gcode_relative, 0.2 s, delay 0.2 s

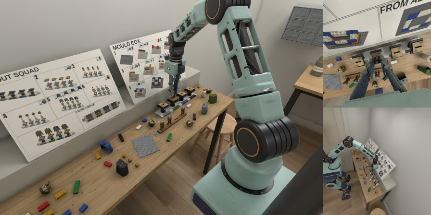R 554 -193 109, 0 1 -100, 10 -100 -1, 22. Base. Camera -35 394 635, 60 -51 -61, -64 -77 1

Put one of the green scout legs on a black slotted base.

G91 G1 X0.0 Y0.0 Z0.0 A0.0 B0.0 C0.2 S13.7
